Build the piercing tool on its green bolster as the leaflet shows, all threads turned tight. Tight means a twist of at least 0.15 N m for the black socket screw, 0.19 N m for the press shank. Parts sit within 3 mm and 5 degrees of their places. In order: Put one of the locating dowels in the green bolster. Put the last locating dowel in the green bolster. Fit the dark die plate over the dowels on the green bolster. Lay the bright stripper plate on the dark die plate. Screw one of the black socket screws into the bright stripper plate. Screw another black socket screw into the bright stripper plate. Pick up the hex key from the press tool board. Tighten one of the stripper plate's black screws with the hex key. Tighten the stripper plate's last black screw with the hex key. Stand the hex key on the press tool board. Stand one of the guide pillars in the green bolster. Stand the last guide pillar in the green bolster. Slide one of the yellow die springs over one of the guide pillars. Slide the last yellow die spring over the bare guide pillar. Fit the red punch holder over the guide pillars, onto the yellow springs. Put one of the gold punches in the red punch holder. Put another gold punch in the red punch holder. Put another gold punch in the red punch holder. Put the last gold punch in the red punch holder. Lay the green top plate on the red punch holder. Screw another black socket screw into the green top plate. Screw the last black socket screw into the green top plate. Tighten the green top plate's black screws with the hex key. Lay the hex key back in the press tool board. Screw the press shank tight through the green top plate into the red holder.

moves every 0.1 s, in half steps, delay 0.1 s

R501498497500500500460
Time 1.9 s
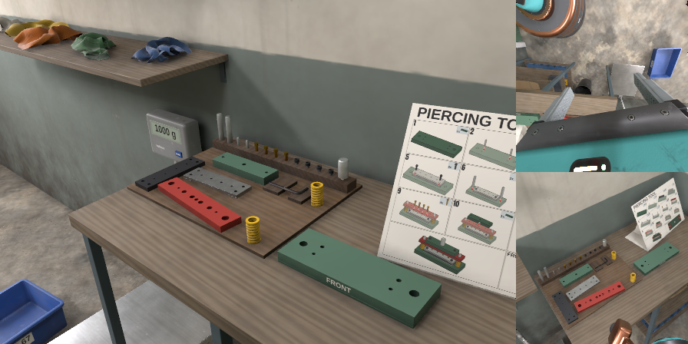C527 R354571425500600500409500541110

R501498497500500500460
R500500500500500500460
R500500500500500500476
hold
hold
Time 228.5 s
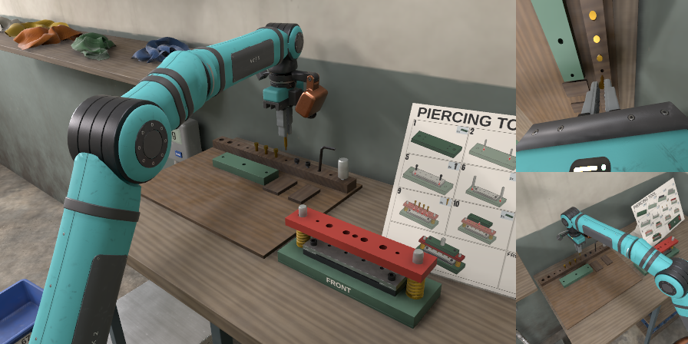C527 R510613531500600500562500578010

R526432400500496500500
R533462380
R535486369
R537494365499498498500
R536496364499496498500
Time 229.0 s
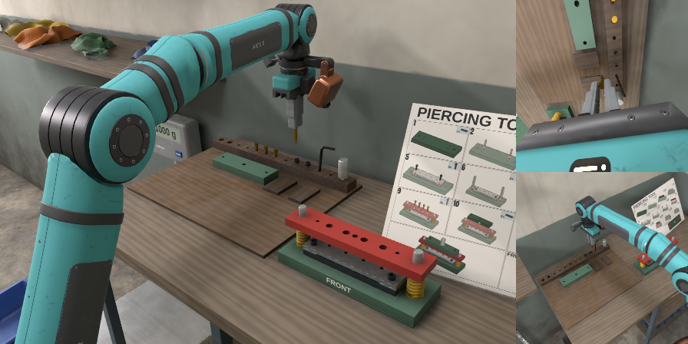C527 R516604508499600500561500579010

R537494364
R536496362500496500500
R537496363500496500500
R535496362499496498500
R536494363499496498500
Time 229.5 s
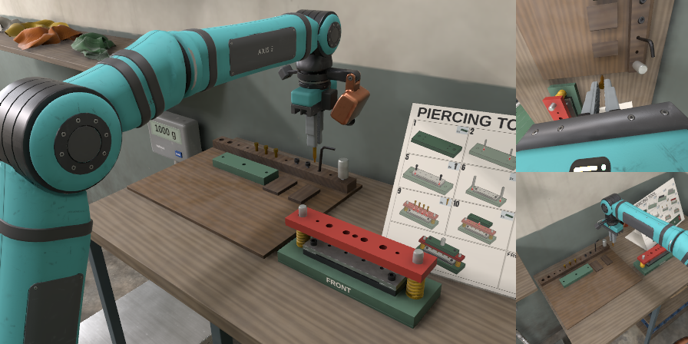C527 R525604479499600501558500581010

R534494362
R538496363499496498500
R537496364
R536496363499496498500
R535494364
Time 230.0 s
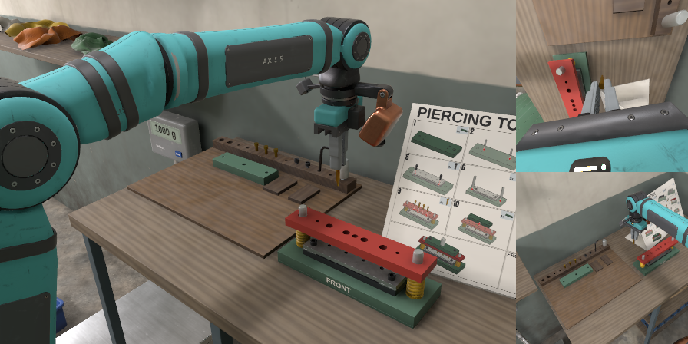C527 R533604451500600501556500583010

R535496363498496501500
R535496363
R536500366499496498500
R531504379
R526506397499498498500
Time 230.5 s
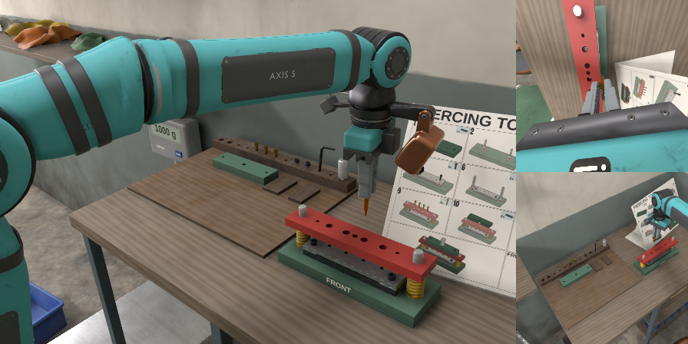C527 R540604423500600501554500584010

R519512426497498499500
R514512451
R505508475
R500504488
hold
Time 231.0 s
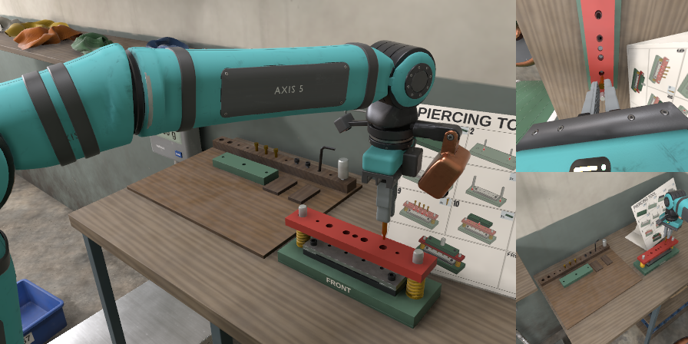C527 R543606413500600500553501585010

hold
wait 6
R496508500
R496518500
R496528500
R497532499
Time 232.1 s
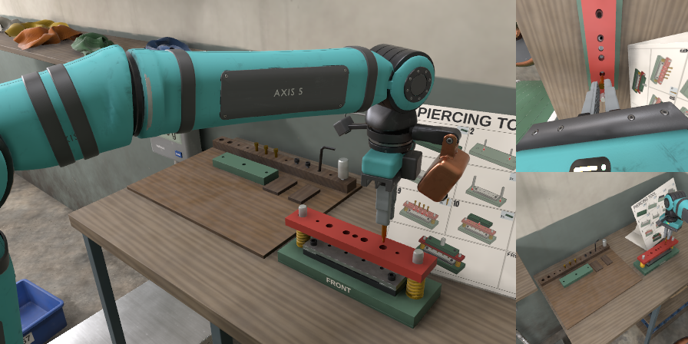C527 R543609413500600499553501585010

R499542498
R499550498
R497548499
R497540499
R497522499
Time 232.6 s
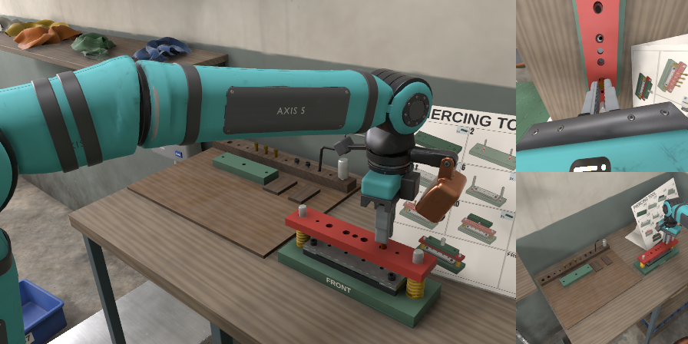C527 R543618413499600499553501585010

hold
hold
hold
R497498499500500500510
hold
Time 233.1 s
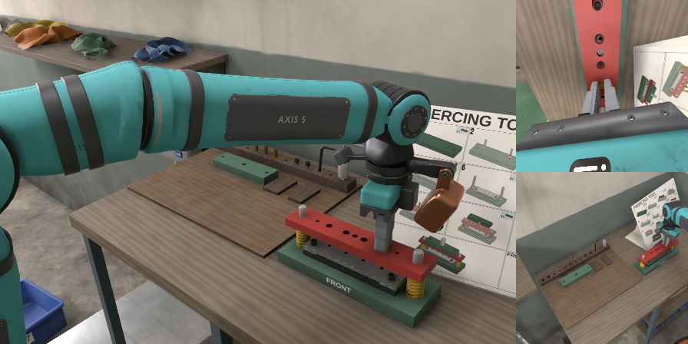C527 R543621413500600499553501585012

hold
hold
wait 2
R497482499
R497468502
R489456524
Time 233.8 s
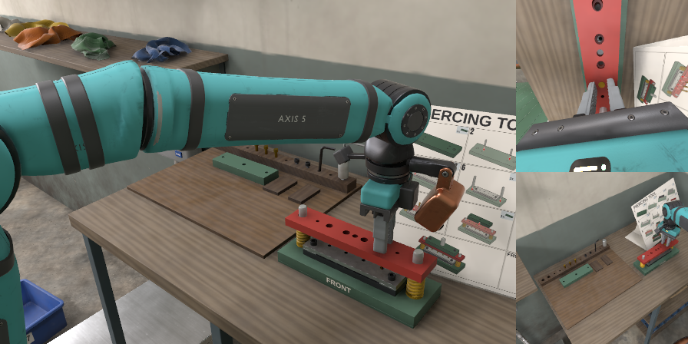C527 R543619413500600499553501585020

R480456551502498499500
R471466585
R462480609500496500500
R458492625
R456500631
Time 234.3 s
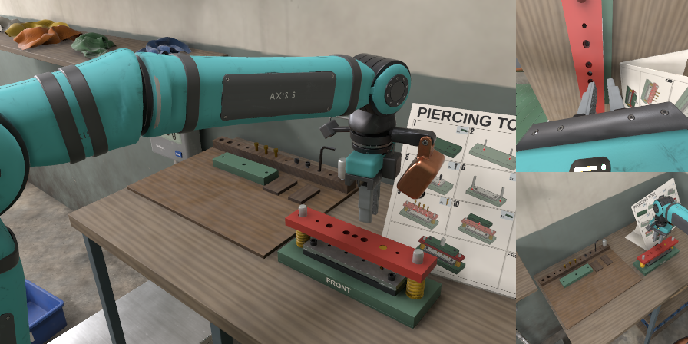C527 R538613430500600499552501585020

R455504630501498502500
R455506630503496501500
R455508630
R455508632502496499500
R454508631
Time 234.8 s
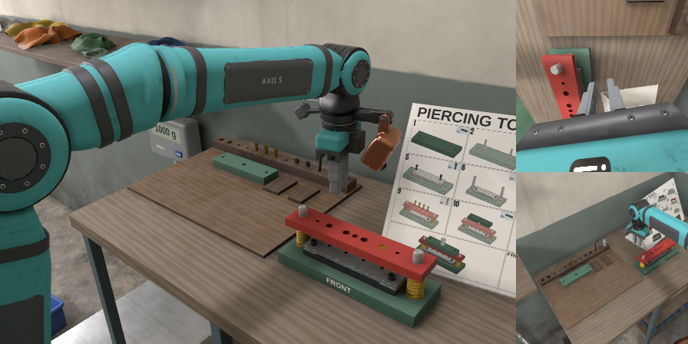C527 R529615457500600499550500587020

R454508633500496500500
R456508632
R455508631501496502500
R456508630
R455506630503498501500
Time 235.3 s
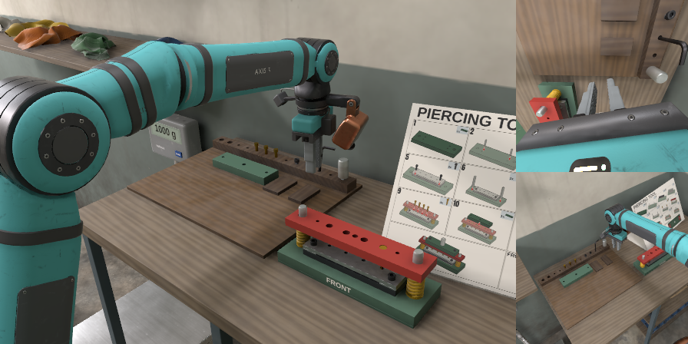C527 R520617485500600499548501588020

R456508631503498501500
R455508631502496499500
R455508631
R454508631500496500500
R455510630
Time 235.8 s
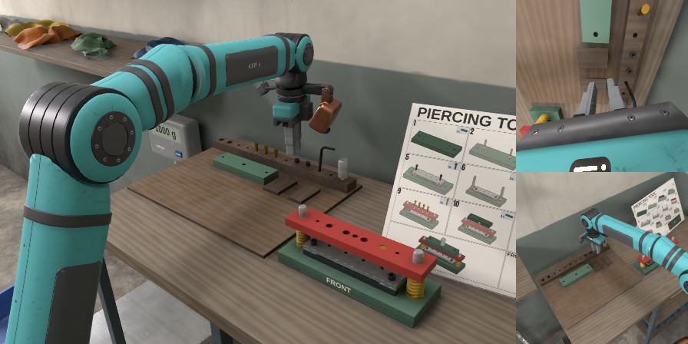C527 R511619513500600499546501589020

R457512626503496501500
R461514612
R466516596
R476518568
R484518544
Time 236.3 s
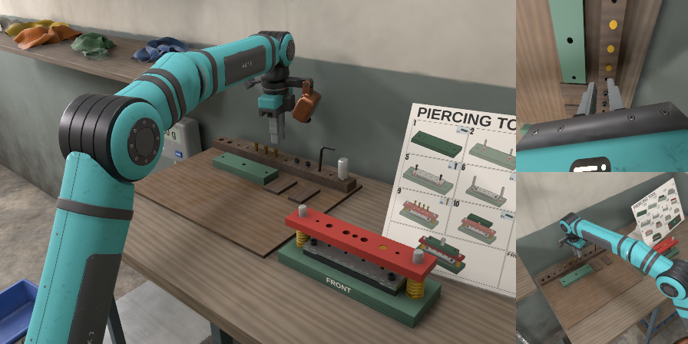C527 R503622536500600500544500590020

R492510520
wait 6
R499498498
hold
hold
R500514500
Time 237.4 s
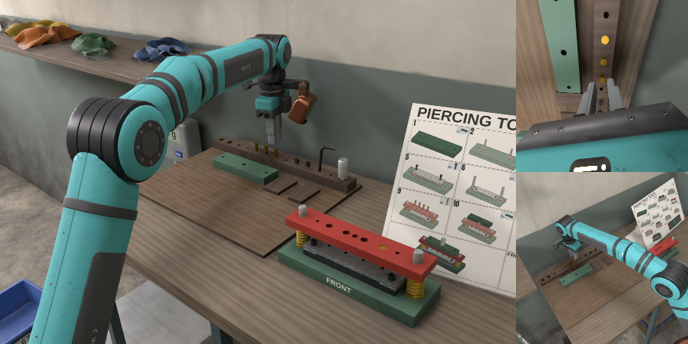C527 R503624538500600500545500590020

R500528500
R500536500
R499530498
R498518496
hold
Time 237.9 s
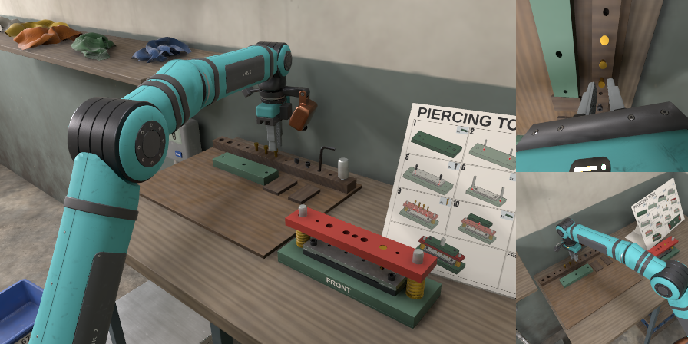C527 R503630539500600500545500590020

hold
R499498498500500500480
hold
hold
hold
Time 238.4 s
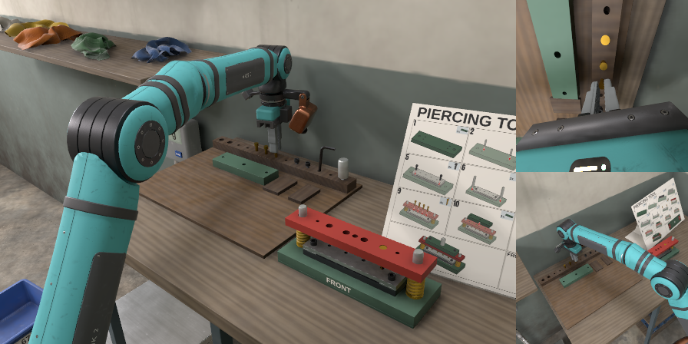C527 R503630539500600500545500590010

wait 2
R499486498
R499472498
R499454498
R499440498
R499418498
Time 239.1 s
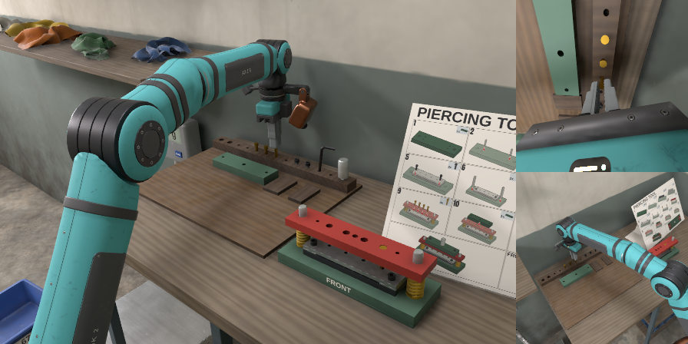C527 R503625538500600500545500590010

R501400493
R508394467
R515404437
R525432403
R532462379
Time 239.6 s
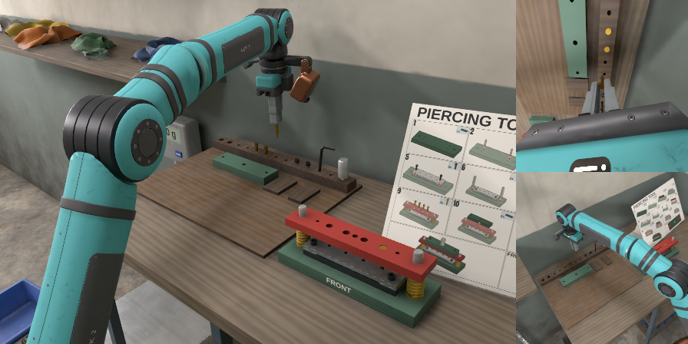C527 R505606530500600500545500590010

R537484368
R537492363497502499500
R537494363
R537496363
R536496363500502500500
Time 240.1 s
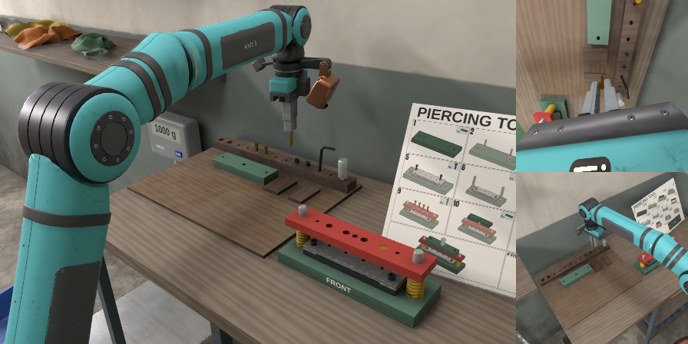C527 R513604503500600500545500589010

R536496363
R536494363
R537494362499502498500
R537496362
R536496362
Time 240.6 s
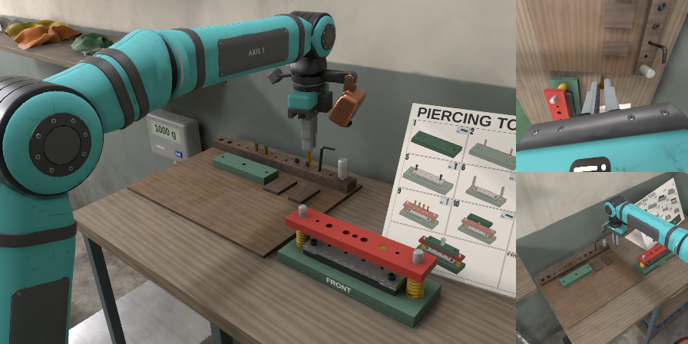C527 R521604474499600500546500589010

R535496364499502498500
R535494364
R535494364
R536496363498502501500
R536498363
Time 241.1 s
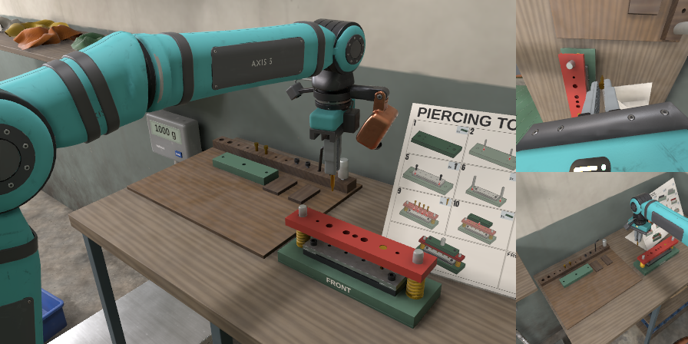C527 R529603445500600501547500588010

R535500367
R531502381499502498500
R526506397
R518510424
R511514450
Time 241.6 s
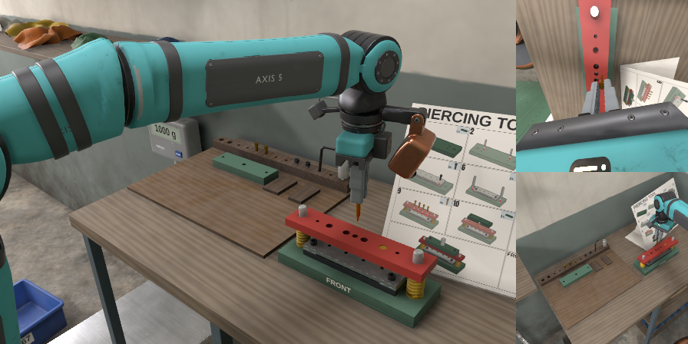C527 R536605422499600501548500587010

R506510474
hold
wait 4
R496498500
hold
R496496500
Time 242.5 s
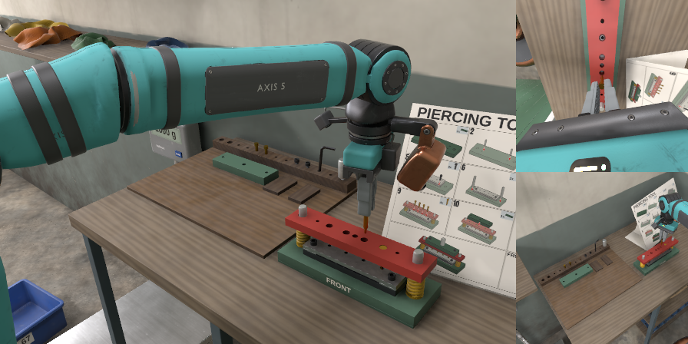C527 R537607419500600500549500587010

hold
hold
R497508499
R497520499
R497530499
R497534499
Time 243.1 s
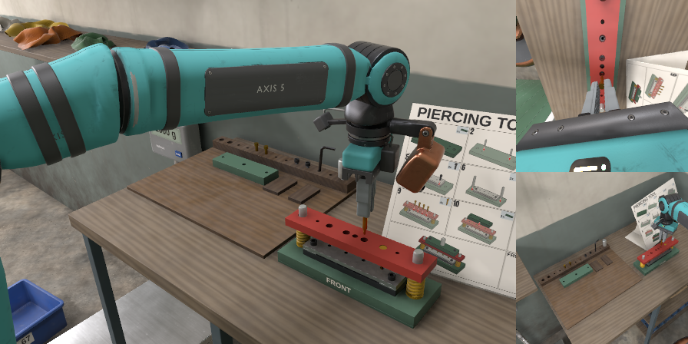C527 R536609419500600500548500587010

R497542499
R497550499
R497548499
R497538499
R497522499
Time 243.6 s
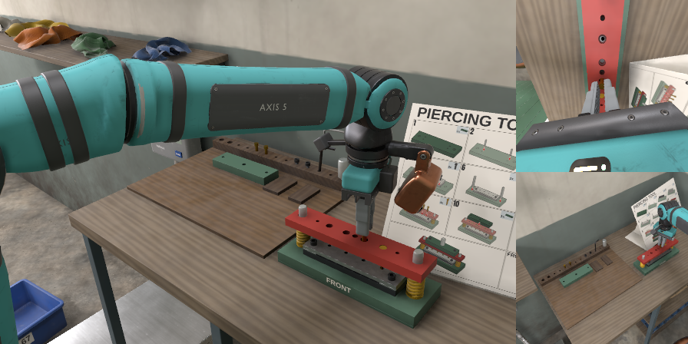C527 R536618419500600500548500587010

hold
hold
hold
R497498499500500500510
hold
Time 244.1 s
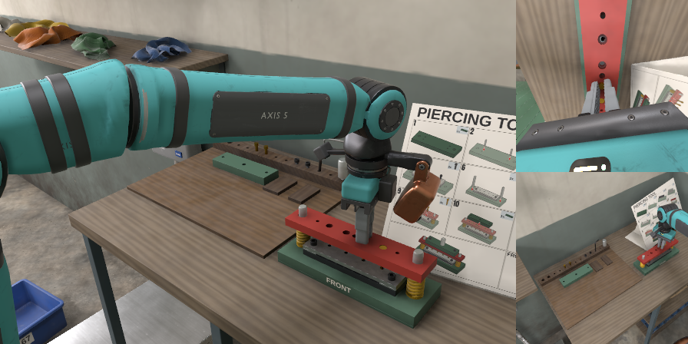C527 R536620419500600500548500587012

hold
hold
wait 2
R497484499
R497468502
R490456524
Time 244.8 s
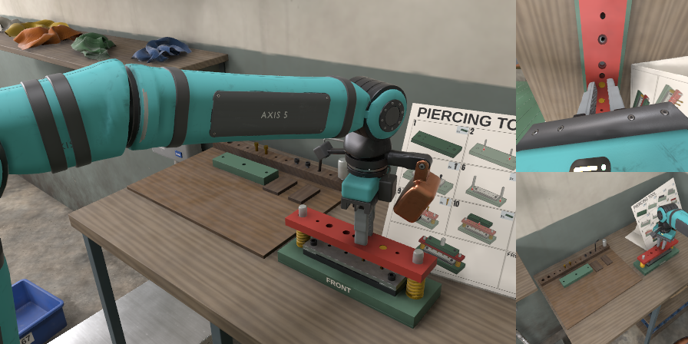C527 R536619419500600500548500587020

R481456552
R470468585500498500500
R463480610
R457492624500498500500
R456498629500498500500
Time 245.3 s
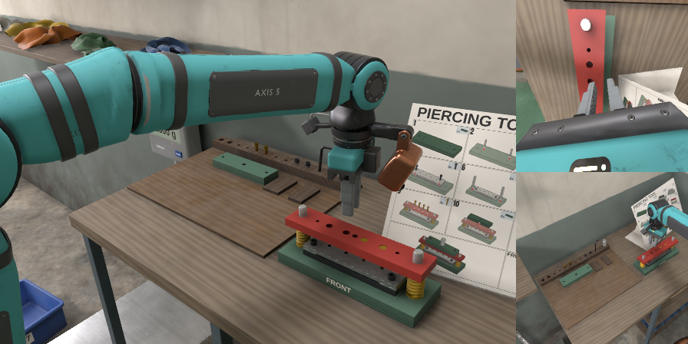C527 R531613436500600499548501588020

R454504630
R455506631503496501500
R454508631
R455508633
R456508631500498500500
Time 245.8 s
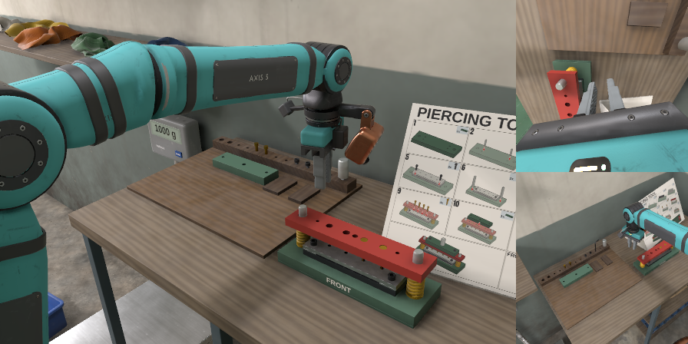C527 R522615464500600500546500589020

R455508631500498500500
R455508631500496500500
R454506631
R454506631
R456506631503498501500
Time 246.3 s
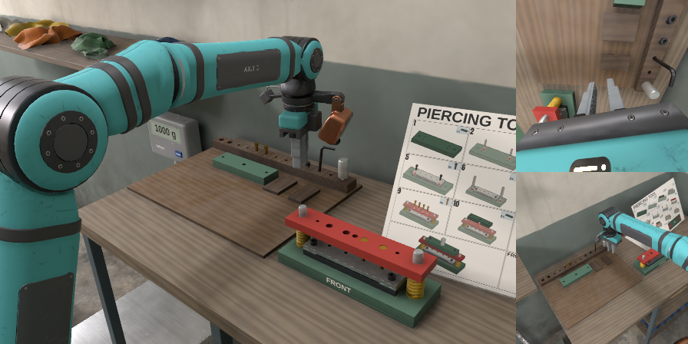C527 R513617491500600499544501590020

R455508631503498501500
R457508630503496501500
R457508630
R456508630
R457510629502498499500
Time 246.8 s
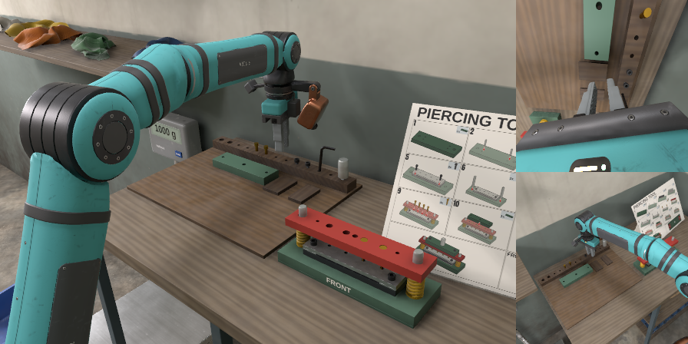C527 R504619519500600500542501591020

R455512625
R460514613500498500500
R467516595501498502500
R476518568
R484518542
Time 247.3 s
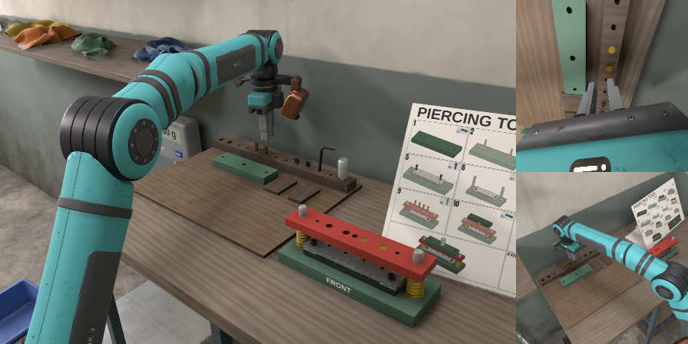C527 R497622542500600499541501591020

R492512521
hold
hold
hold
hold
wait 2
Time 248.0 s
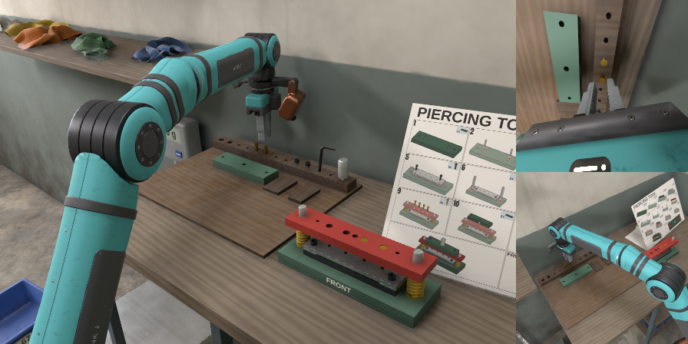C527 R496624545499600500541500591020

R501498497
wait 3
R499512498
R499526498
R499534498
R499530498
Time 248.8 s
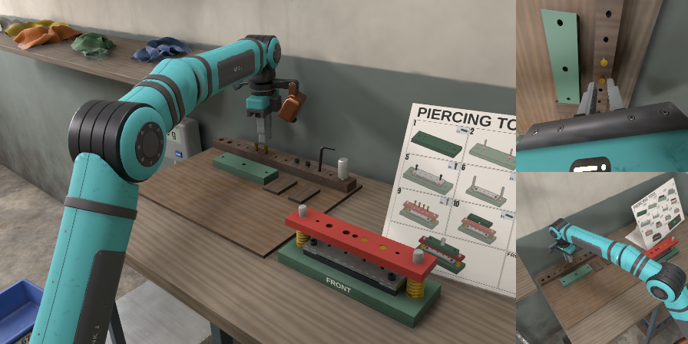C527 R496627545499600500541500591020

R499520498
hold
hold
R499498498500500500480
hold
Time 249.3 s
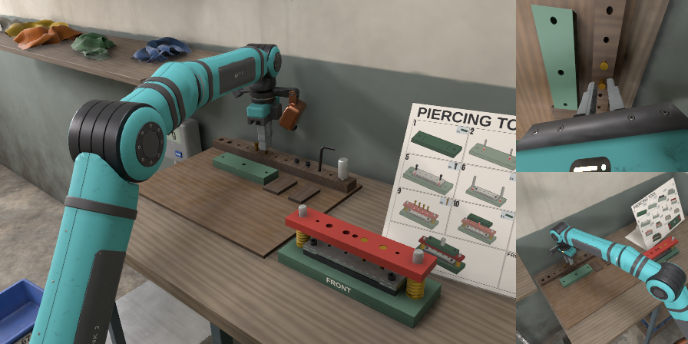C527 R496631545499600500541500591020

hold
hold
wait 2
R499484498
R499472498
R499454498
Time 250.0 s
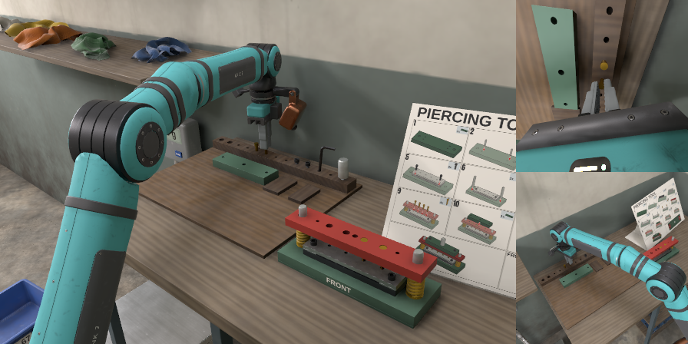C527 R496629545499600500541501591010

R499440498
R498418496
R500400491
R507394466
R518404437
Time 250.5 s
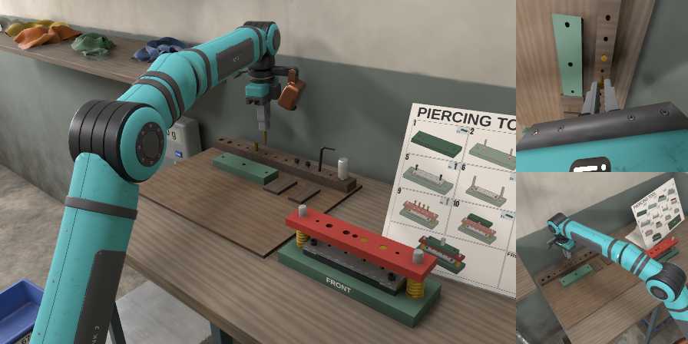C527 R497613543499600500541500591010

R526432403
R532460380
R537484367
R538494365
R537496363499502498500
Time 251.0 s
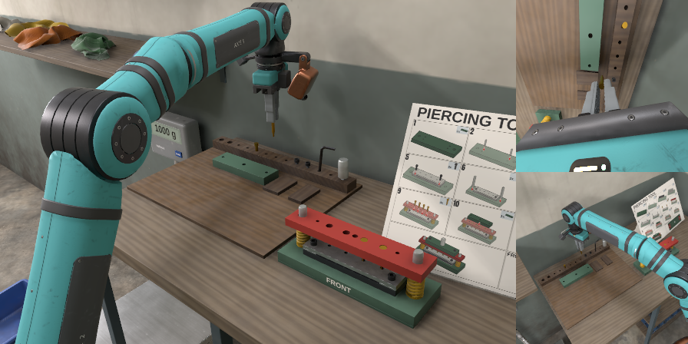C527 R503604520499600500541500591010

R537496363
R536494361
R538494362
R536496362
R536496364
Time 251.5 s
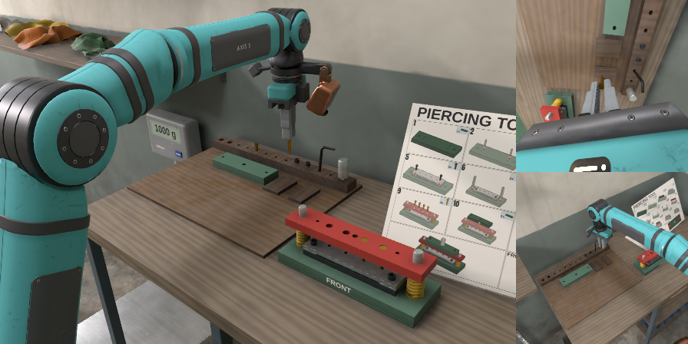C527 R511604491499600500542500591010

R536496364
R536496362499502498500
R536496362
R535494362
R536494364
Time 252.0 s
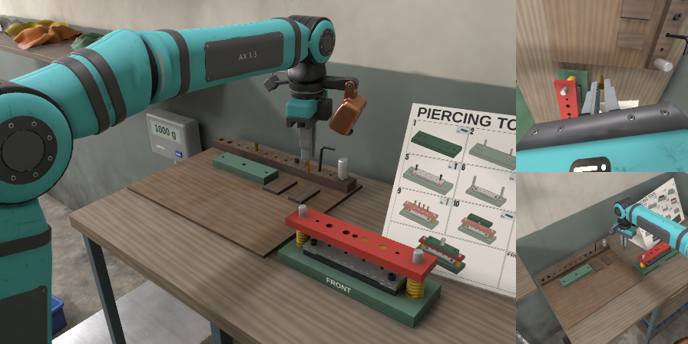C527 R519604463500600501543500590010

R535496364
R535498364
R534500367498502501500
R531504379
R526506397
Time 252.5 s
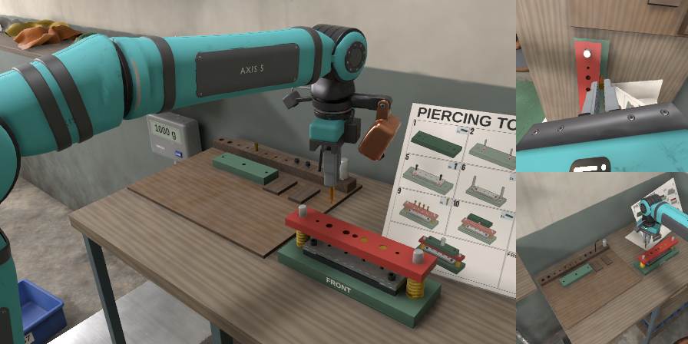C527 R527604435499600501543500590010

R518512427
R512512452499500498500
R506508475
hold
hold
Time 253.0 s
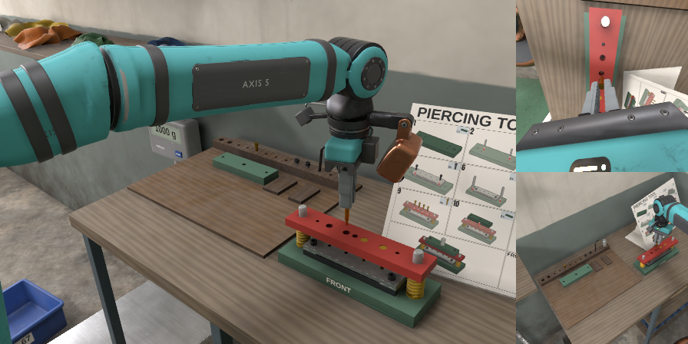C527 R530607425500600500543500590010

R496498497
hold
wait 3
R496496502
hold
hold
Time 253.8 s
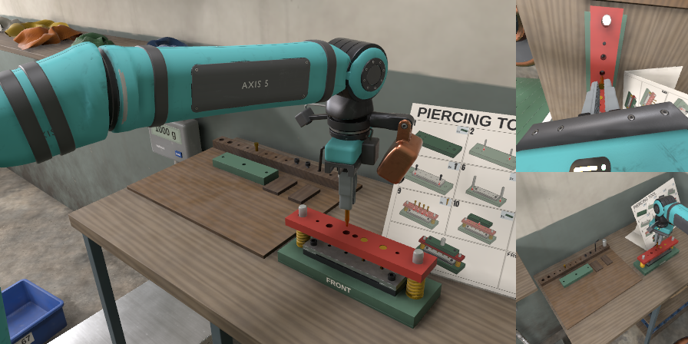C527 R530607425500600500544500590010

hold
hold
R497508499
R497520499
R497530499
R497534499
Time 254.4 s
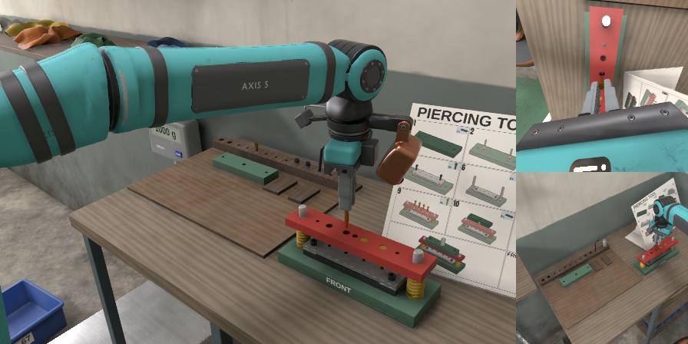C527 R530609425500600500543500590010

R497542499
R497550499
R497548499
R496540497
R497522499
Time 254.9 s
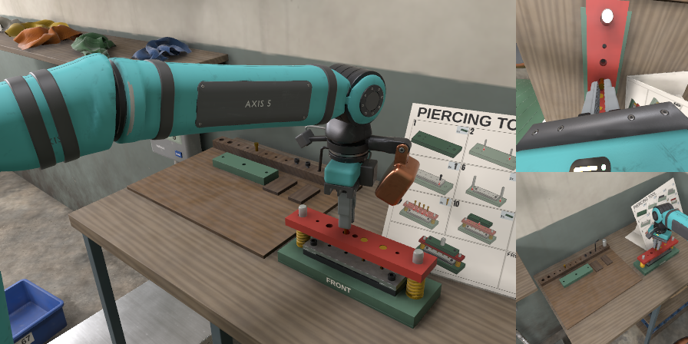C527 R530618425499600500543500590010

hold
R497500499
hold
hold
R497496499500500500510
hold
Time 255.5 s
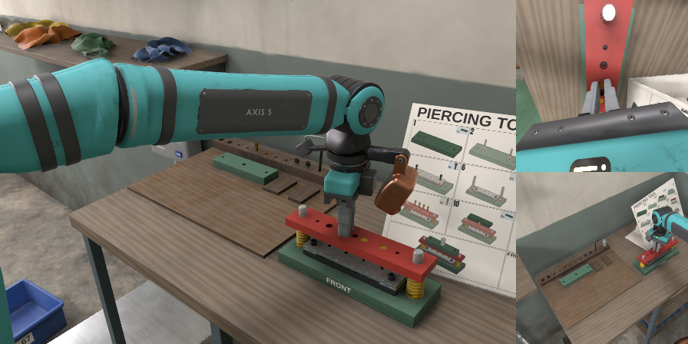C527 R530621425500600500543500590012

hold
R497498499
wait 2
R497482499
R497468504
R490456525
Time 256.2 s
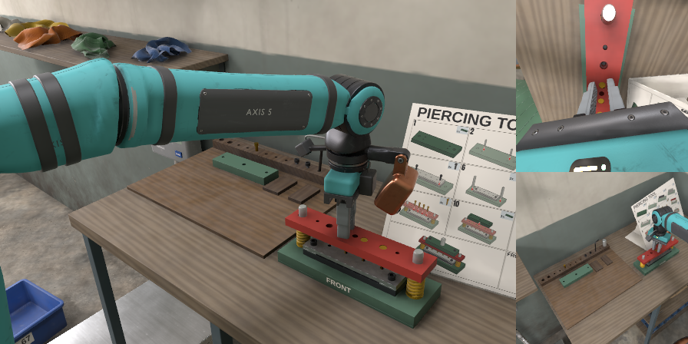C527 R530620425499600500543500590020

R481456552
R470468585
R462480610500498500500
R458492625
R456500630
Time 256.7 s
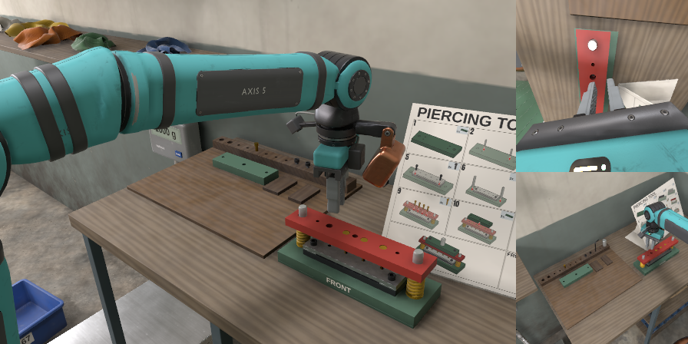C527 R525613439500600500543501590020

R455504630502498499500
R453508631
R454508632
R455508631501498502500
R455508631501496502500
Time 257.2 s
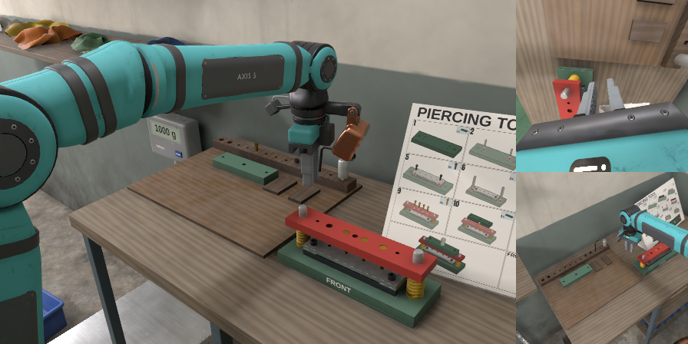C527 R516614467500600499542500591020

R455508631
R454508631
R456506631502498499500
R457508631
R457508630
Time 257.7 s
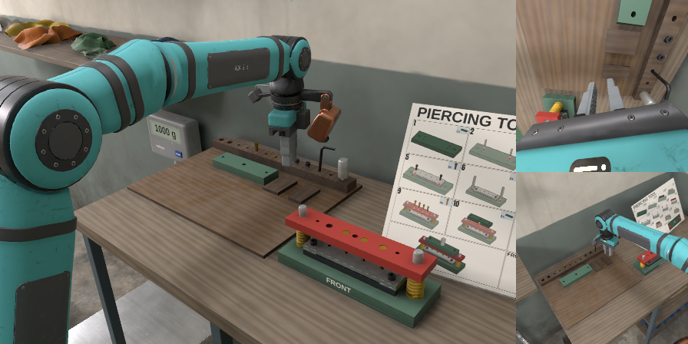C527 R507616495500600499540501592020

R455508631501498502500
R455508631
R456508630
R456508630502498499500
R457510627
